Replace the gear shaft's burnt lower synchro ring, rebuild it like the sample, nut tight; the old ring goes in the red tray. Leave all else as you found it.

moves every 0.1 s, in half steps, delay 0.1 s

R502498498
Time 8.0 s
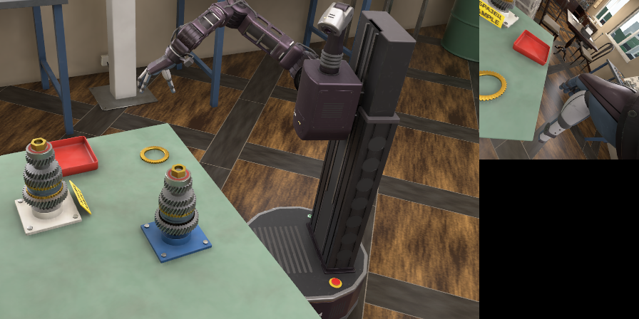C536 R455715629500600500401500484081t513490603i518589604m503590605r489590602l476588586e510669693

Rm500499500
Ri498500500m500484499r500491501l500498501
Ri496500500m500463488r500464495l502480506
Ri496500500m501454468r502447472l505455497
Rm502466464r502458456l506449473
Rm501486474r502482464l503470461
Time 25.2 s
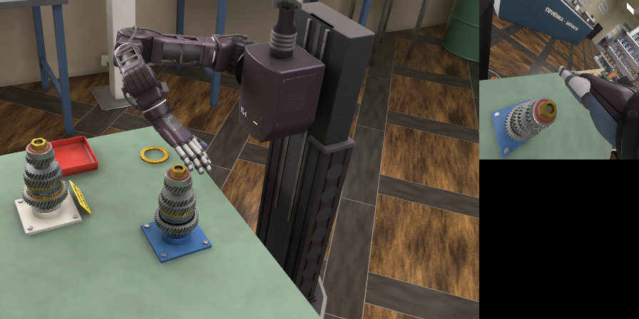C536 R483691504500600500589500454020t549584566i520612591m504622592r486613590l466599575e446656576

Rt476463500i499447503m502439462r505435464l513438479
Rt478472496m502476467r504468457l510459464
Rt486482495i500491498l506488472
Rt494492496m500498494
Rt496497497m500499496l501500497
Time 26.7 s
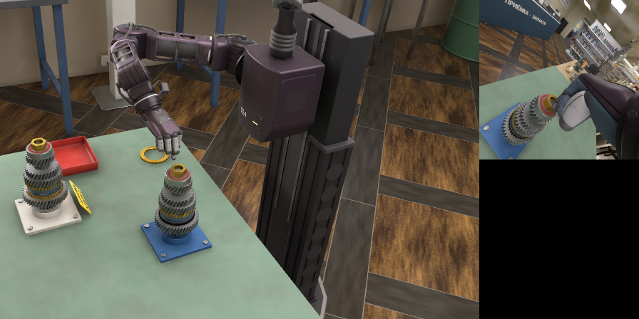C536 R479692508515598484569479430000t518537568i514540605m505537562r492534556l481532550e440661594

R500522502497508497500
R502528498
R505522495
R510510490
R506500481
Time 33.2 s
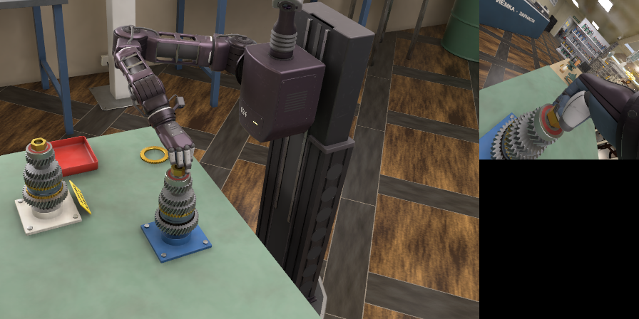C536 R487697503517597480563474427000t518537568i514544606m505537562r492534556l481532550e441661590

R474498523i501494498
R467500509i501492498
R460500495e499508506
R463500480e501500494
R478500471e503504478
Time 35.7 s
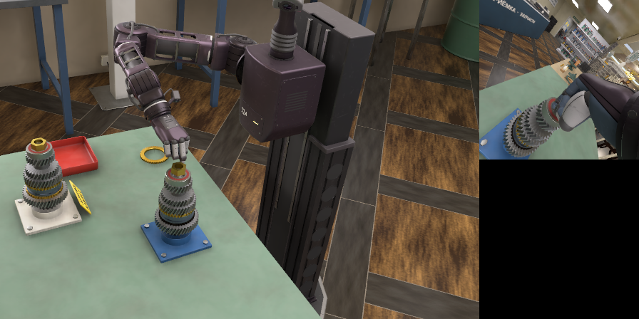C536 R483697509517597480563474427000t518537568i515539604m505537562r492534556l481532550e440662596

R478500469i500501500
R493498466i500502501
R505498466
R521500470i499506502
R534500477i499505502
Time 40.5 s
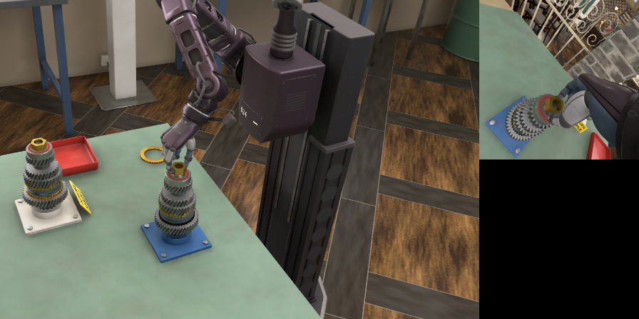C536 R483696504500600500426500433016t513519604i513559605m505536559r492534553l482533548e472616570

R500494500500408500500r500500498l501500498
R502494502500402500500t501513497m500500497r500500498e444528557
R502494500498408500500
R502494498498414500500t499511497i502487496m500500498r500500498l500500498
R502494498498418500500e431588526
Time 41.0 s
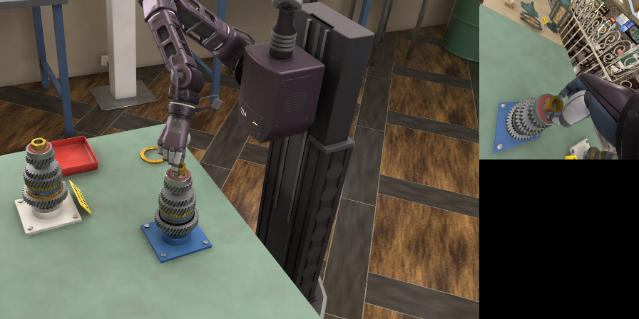C536 R483696504500600501490501400016t514520604i512560605m505537555r492534551l483533546e459622582

R502494500500416500500i502487497m500501498r500501498
R502494502500412500500
R502496500500406502500
R502496500500398502500
R504496501500394500500r499501499l500501499e510558437
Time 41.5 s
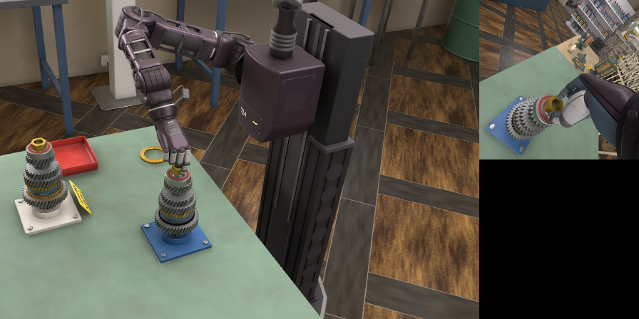C536 R483695504500600501564500424016t513521604i512561605m505537553r492534548l482533544e445648582

R504496501500392500500e528514426
R503496503500398500500e543468425
R503496503498436500500e535458452
hold
R502496502500496502500
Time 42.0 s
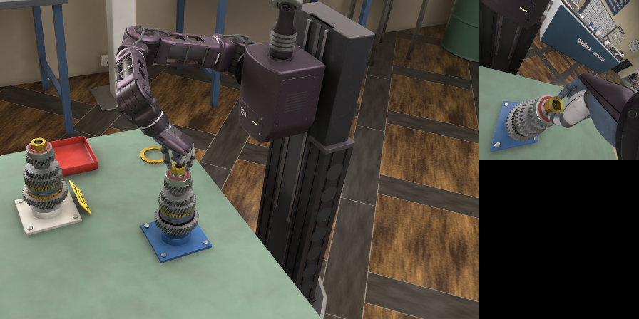C536 R483695503501600500600499499016t512520604i512560605m505538553r491535547l482534543e452650566

hold
hold
Rt501508499i502490498r500501499l500501500
Rt500503499i500497499r500501500
Rt500499500i500501500r500499500l500499500
Rt500497500i500503500r500499500l500499500
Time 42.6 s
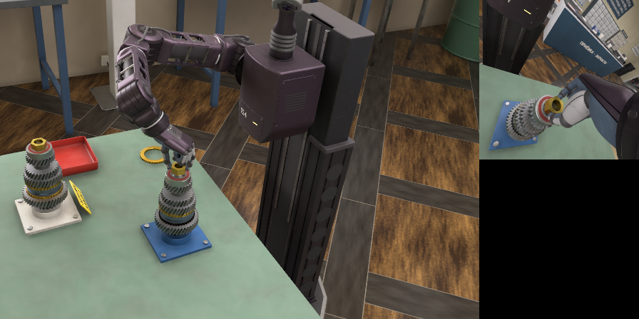C536 R483695503500600500600500501017t512520604i513560606m505538553r491536547l482535543e453650565

Rt500495500i500505500
Rt500484500i500516499m500499504r500500503l500500502
R502500500t501477500i500522499m500498506r500499503l501499502
Rt501480500i500519499m500499506r500499506l501499505
Ri501510499m500500505
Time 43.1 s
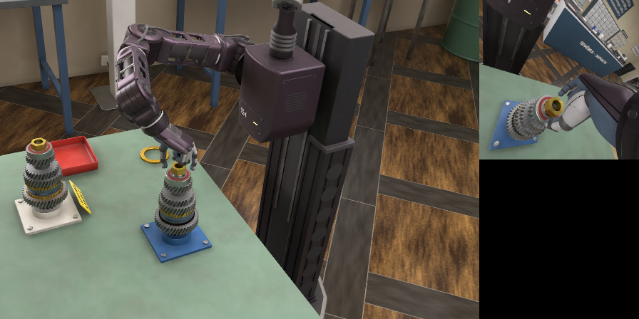C536 R483695504500600500600500501040t512504605i512577605m505536556r491534550l482534545e453650566

R502500500500502500500t500499500i500499500m500501504r500500505l500500504
R502502500500534500500t500512500i500489501
R502508500500572500500i500488500r500500501
R502506502500594500500t500510499
R502502502500600500500t500504500i500492500
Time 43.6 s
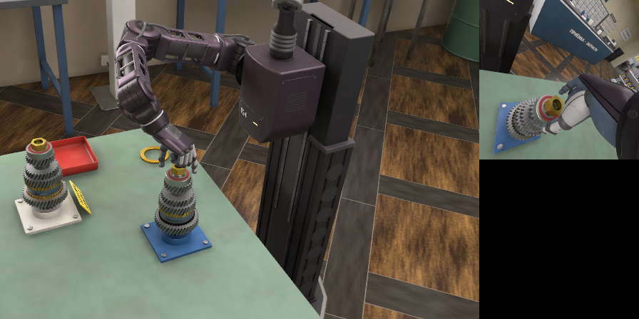C536 R483696503500600500597500475041t513503605i512576606m505537562r492534556l482533550e450648571

R504498499498598500500t500506500i500495500
R504498499498598500500t500503500i500498500
R507498497500598500500t500503500i500498500e589356503
R509498498500600498500t500501500i500499500
R507498497500600498500t500504500i500495500
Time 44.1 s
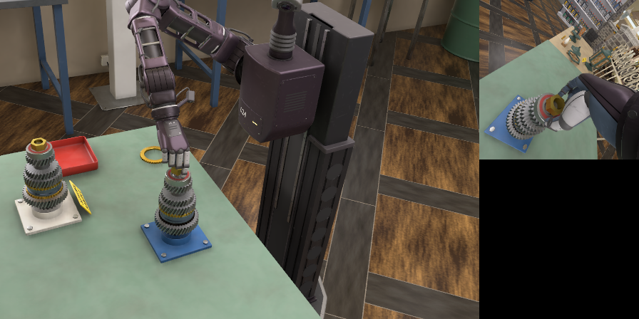C536 R483697504500600501539501408031t512510604i513569605m505537562r492534555l482533550e457624582

R502496498500600500500t500501500i500499500
R496496499498590502500t500499500i500501500
R494496499497554503500i500502500
Rt500499500
R496500499500502500500
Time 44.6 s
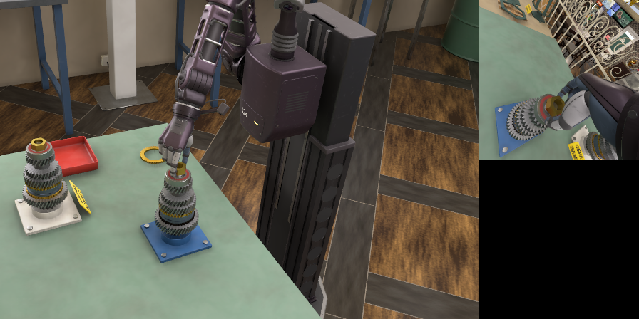C536 R484696504500600500463500407029t512511605i513568605m505537562r492534555l482533550e507602566

hold
hold
R504500499
hold
hold
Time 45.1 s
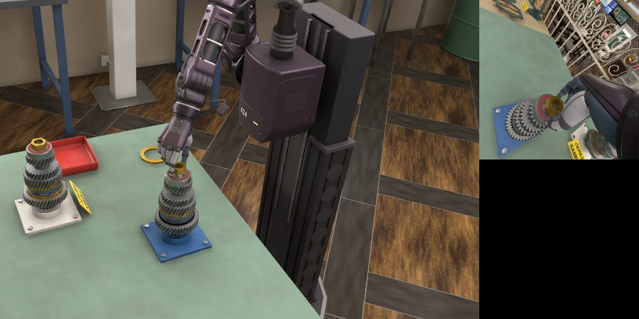C536 R483696504500600500462500408029t512511605i513568605m505537562r492534555l482533550e508602566

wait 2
R500484498500498500500t500510500i500491500
R499470496500494500500t500512500i500488500
R492472492500486500500t500503500i500496500
R485484486500478500500t501506499i501494499m500500499r500500499
R478496481500470500500t500504500i500496500m500500501r500501500
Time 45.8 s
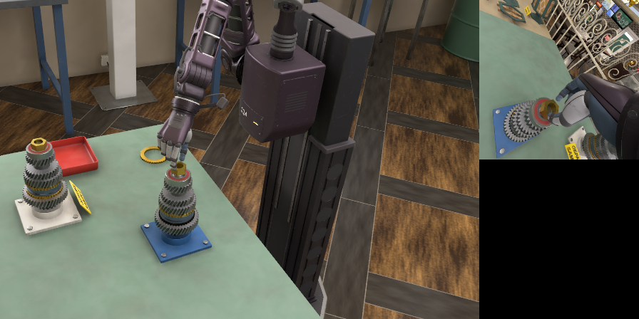C536 R483692503500600500467500406016t512519605i513559606m505537562r492534555l482533550e502601571

R474506478500464500500t500503499i500495499m499500500
R474508478500462500500t501507498i501491498m500500498r500500498l500500498e365556526
R474508478500462500500t500502500i500498500m500499500r500499500l501500500e365576528
R472508478498464500500t500505499i500495499m500500499r500500499l501500500e378592525
R472508478500464500500t499496501i499504501m500500501r500500501l500500501
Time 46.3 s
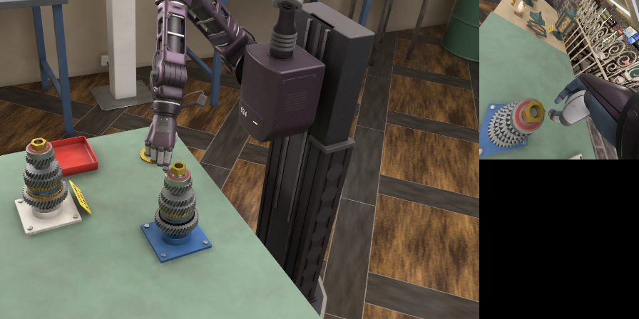C536 R476692497500600500498500400006t513526603i514551604m505536561r492534554l482533549e471613577

R474508478500462500500t499497501i499504501r500500501l500500501
R476512478500462500500t500497501
R476516478500462500500m500500501
R476522476500462500500i500501500
R476534478498464500500
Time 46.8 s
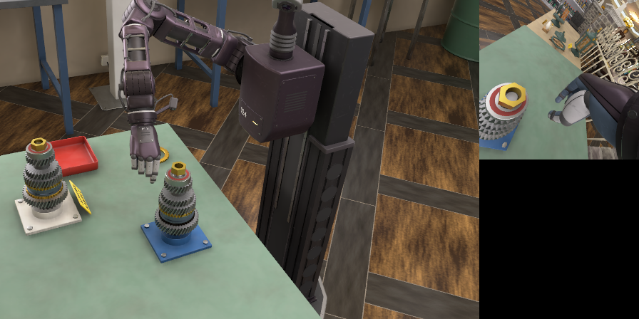C536 R468695491500600500532500405010t513523604i513555605m505536562r492534555l482533550e451638577

R478546479498464502500
R480558479500468502500e499564465
R485568482500472502500
R490574488500480502500
R493576492500488500500
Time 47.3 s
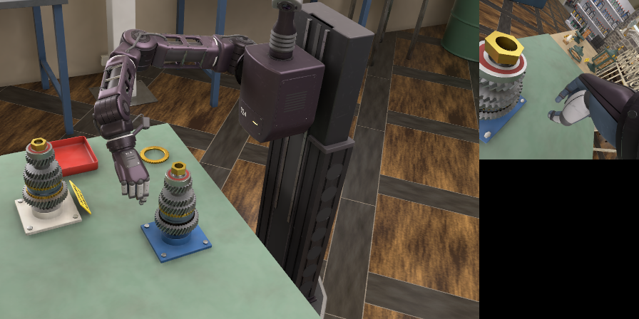C536 R462709486500600500560500420010t513523604i513555605m505536563r492534555l482533550e449657569

R497576495500494500500
R500578498e504546491
R502576500e505538495
R502578500500500502500e506546489
R502580498e510550492
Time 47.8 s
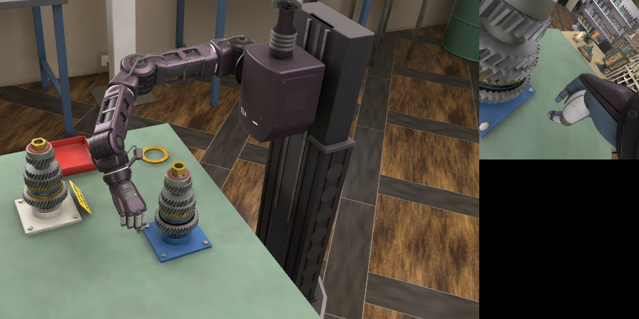C536 R461728485501600500564500424010t513523604i513555605m505536563r492534555l482533550e450671565

R502576498e512550490
R502562500e512542492
R502550500e511534494
R502534500e508524492
R502522500
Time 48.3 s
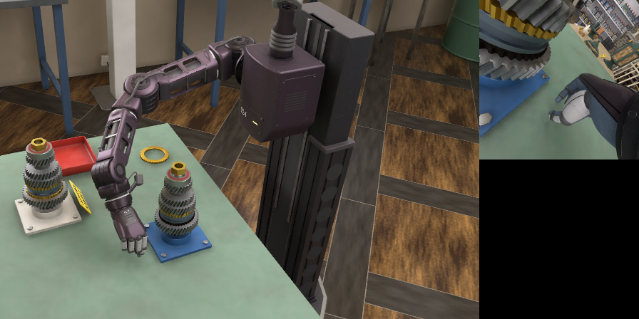C536 R461749485500600500565500424010t513523604i513555605m505536563r492534555l482533550e453684563

hold
hold
hold
hold
R502510500e503526505
Re506540510
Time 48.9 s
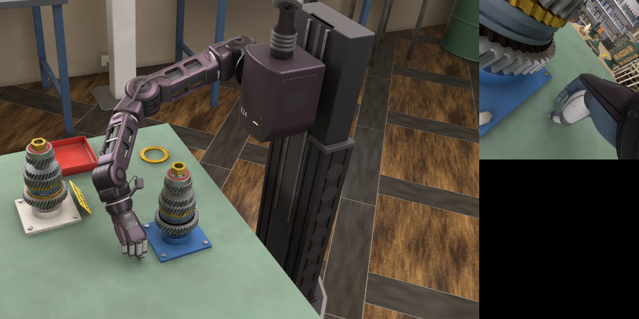C536 R461750485500600499565500424010t513523604i513555605m505536563r492534555l482533550e454685562

Ri500502500e508542510
Re508540508
Re511540506
Rt500501500
Rt500506499i500495499m500500499r500500499l500500499
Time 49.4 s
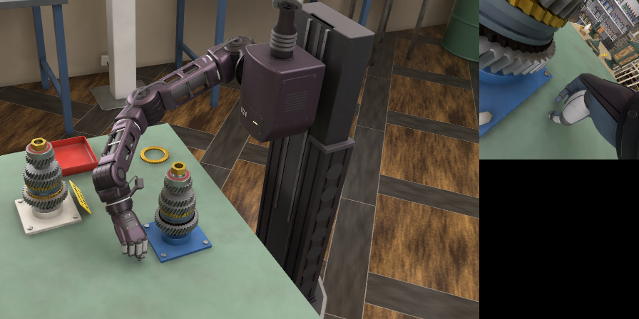C536 R461750485500600500565500424010t513523604i513555605m505536563r492534555l482533550e455694564

Rt501511497i501490497m500500497r500500497l500500498
Rt501513497i502488497l501500498
Rt500498501i499505502m500500501r500500501l500500501
R502502498t500485502i499515503
R502486498t500471502i499525502
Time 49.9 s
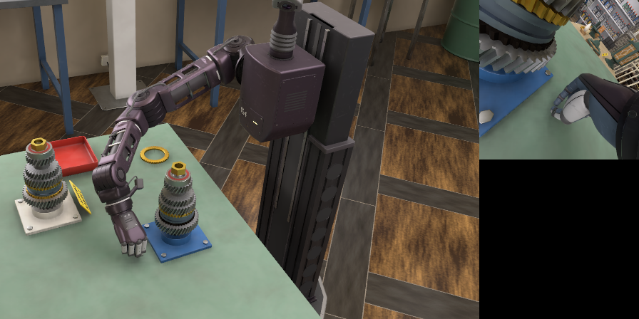C536 R461751485500600500565500424000t513531602i514547603m505536560r492534553l482533548e456695564

R500462500t500471500i499526500
R502430500498502500500t500487500i500514500
R503406503500506500500t499500500i500502500
R507392506500514500500t500505500i500497500
R509392506500520500500t500505500i500497500
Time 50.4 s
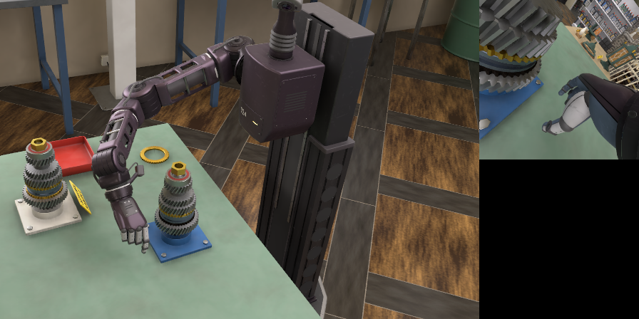C536 R461737485500600500563500422039t513503605i513574605m505536562r492534555l482533550e452688567

R510398508500528500500
R514406509500534498500e480438526
R516420512500536498500e482438525
R516436512500538500500
R516448512500538500500
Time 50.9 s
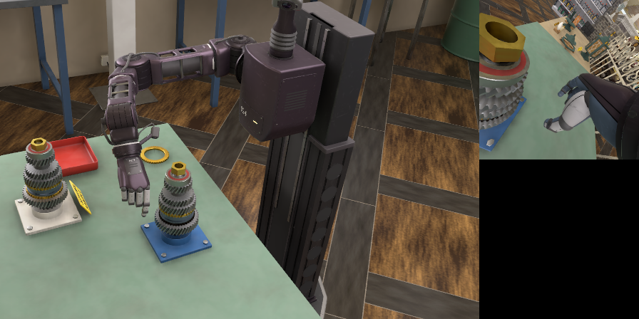C536 R464711487500600499540500408033t513508605i513571605m505536562r492534555l482533550e446672574

R516454510500538498500
R516464510500538498500
R514468509500538500500
R516472510500538500500
R516476510500538498500
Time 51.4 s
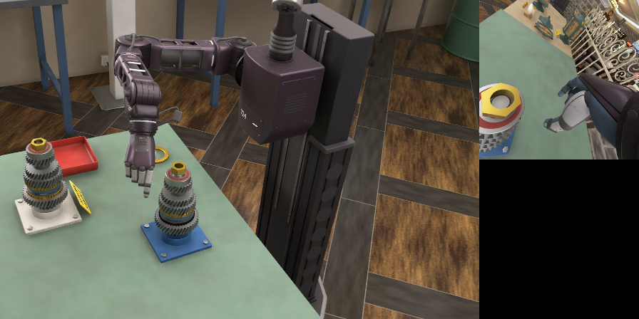C536 R467700490500600499505499400033t513508605i513571605m505536562r492534555l482533550e445661577

R516480510500538498500
R516482510500538500500
R516484510500538500500e508466492
R516486510500538500500e515448489
R516488510502538500500e523434489
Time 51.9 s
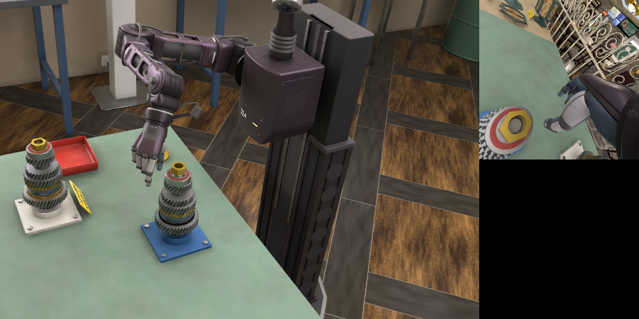C536 R471694493500600499470499405033t513508605i513571605m505536562r492534555l482533550e446653576

R516490512502540500500e532430486
R516490512500538500500e536430487
R516490510500538500500e540430484
R514490509500538498500e547432482
R514490509500538500500e553434483
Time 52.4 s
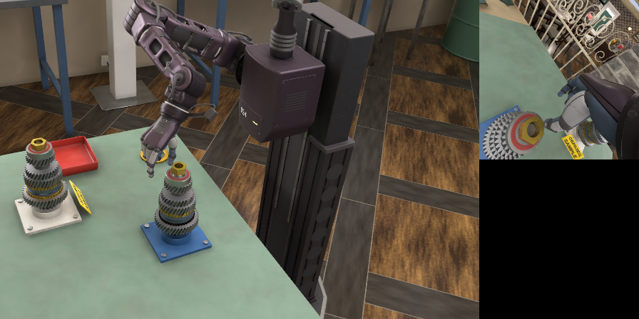C536 R474692496500600500439500421033t513508605i513571605m505536562r492534555l482533550e455635573

R516490512500538500500e553446483
R516488512500538500500e553452481
R514488509500538500500e551458480
R514490509502538500500e533482479
R514492509502538500500e515502479
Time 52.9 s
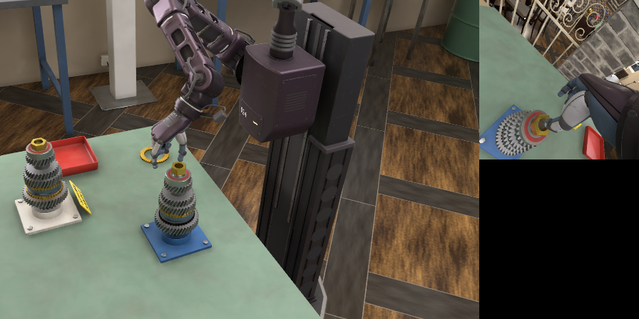C536 R478689499500600499415500448033t513508605i513571605m505536562r492534555l482533550e469620568

R514492509500538500500
R514490511500536500500e529488482
R516490512500536500500e542476485
R514494509500536500500e549476484
R512500509500532500500e542482485
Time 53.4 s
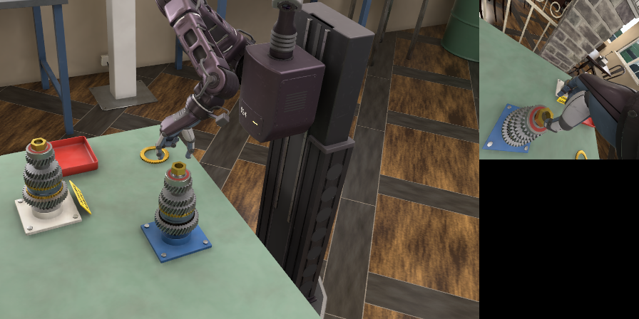C536 R481686502500600499402500481033t513508605i513571605m505536562r492534555l482533550e476617563

R509510506500522500500e528492486
R505516503502514500500
R502512502
hold
hold
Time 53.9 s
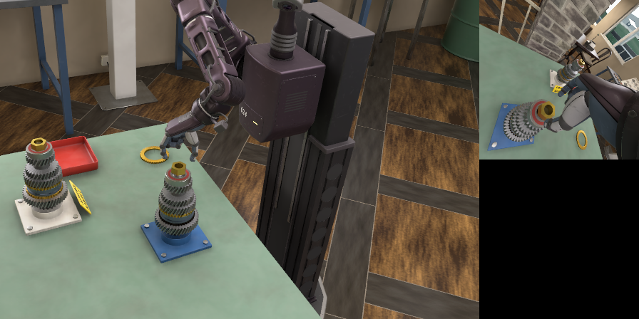C536 R483689504500600500400500500033t513508605i513571605m505536562r492534555l482533550e483615560

hold
R502504500500502500500i500497500
R502512500500504500500t500506500i500492500m500500499r500500499l500500499
R502522500t500501500i500498500m500501500r500500501l501500500
R500528500t500507500i500493500m500500499r500500499l501500499e488518489
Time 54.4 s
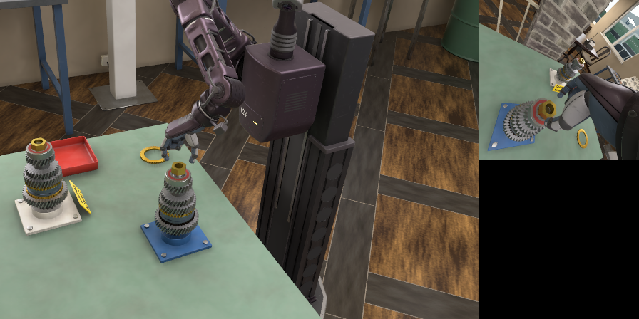C536 R483691504500600500400500501028t513511605i513566605m505536562r492534555l482533550e483616559

R500528500t500499500i500502500m500500501r500500501l500500501e486520491
R502522500t500504500i500495500e490516492
R502512500t500510500i500495500
R502504500i500495500
Rt500505500i500495500
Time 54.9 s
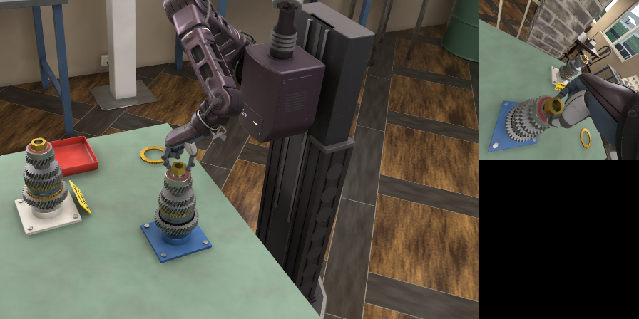C536 R483696504500600500400500501019t513517605i513561605m505537562r492534556l482533550e480620557

Rt500502499i500499500
Rt500506498i500494498m500500499r500500499l501500499
Rt501512497i501489497m500500497r500500497l501500498
Rt501515497i502487497
R500500500500492500500m500500497r500500497l501500498
R500498500500454500500m500500497l500500498e453512527
R500496500500414500500i501488497r500500498l500500498e417526552
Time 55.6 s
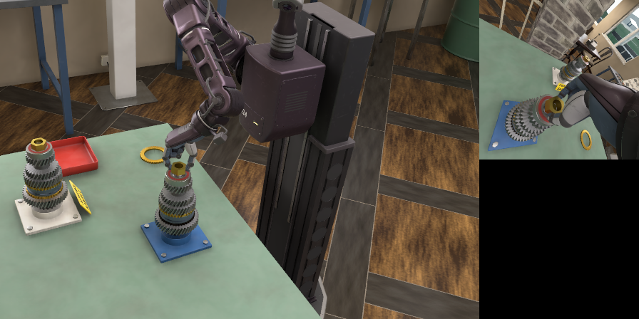C536 R483696504500600500400500494016t513519604i513559605m505537559r492534553l483533548e480620557

R498494500498394500500m500500497r500500498l500500498e430506569
R500492500498390500500
R502494500500390500500m500500498r500500498l500501498
R502494500500392500500m500500498r500500498
R502494500500396500500
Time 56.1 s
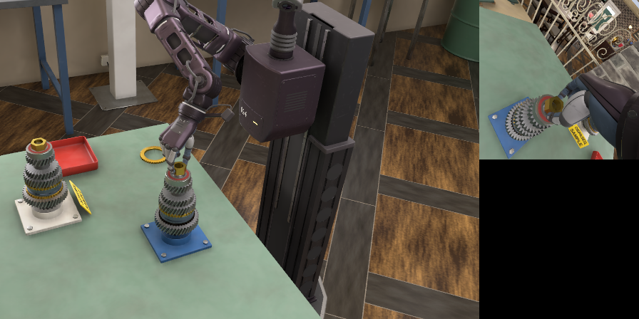C536 R483696504500600500449500414016t514520605i512559605m505537555r492533550l482534545e461625574

R502494500498402500500
R502494500498406500500t498512497i502486497m500501499r500501499l500501499
R502494500498412500500e469552518
R502494498500414498500
R502494498500406498500
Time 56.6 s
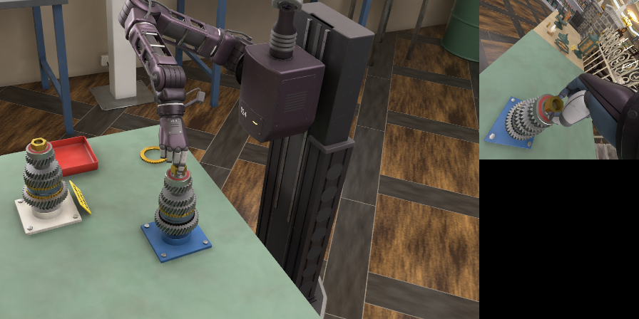C536 R483696504499600500534500406016t513521605i512560605m505538553r492534548l482535544e448638585

R502496500500398498500r499501499l500500499e486584462
R502496500500390500500
R504498499500394500500e521530431
R504500499500412500500e528498437
R504498499500432500500e531472450
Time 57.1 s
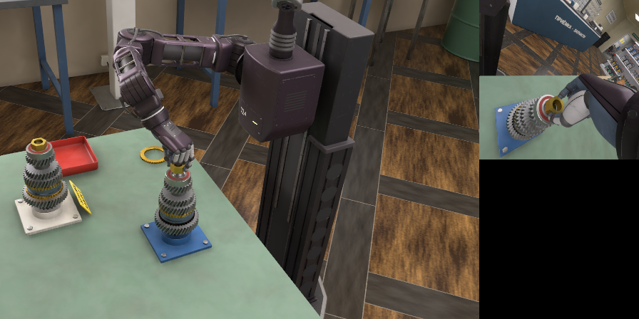C536 R483695504501600500596499472016t511520604i512560606m505538553r491535547l482535543e447656574

R506498501500442502500e540440456
R504500501500448502500e559406454
R500498498500468502500e552424468
hold
R502500500500498500500
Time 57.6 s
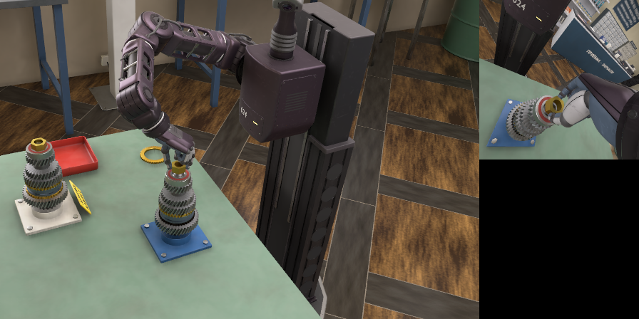C536 R483695503500600500599500514016t511520604i512560606m505538553r491535547l482535543e458640562

Rt502512497i502486496r500501500
hold
hold
R502498500
hold
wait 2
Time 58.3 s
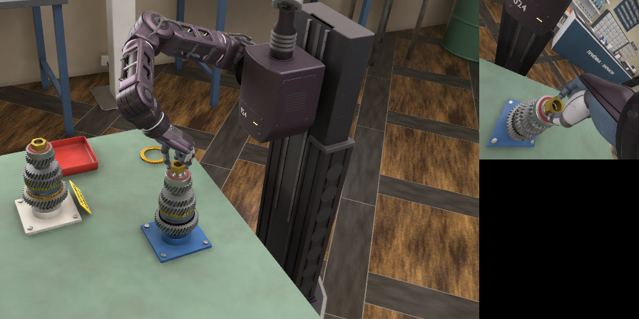C536 R483695504500600500599500514017t512519605i513558605m505538553r491536547l482535543e459640562

R500482498498502500500e512476501
R498468498498506500500e518462502
R492470492500514500500e510478502
R483484484502524500500e495504505
R476496478500532500500e482520506
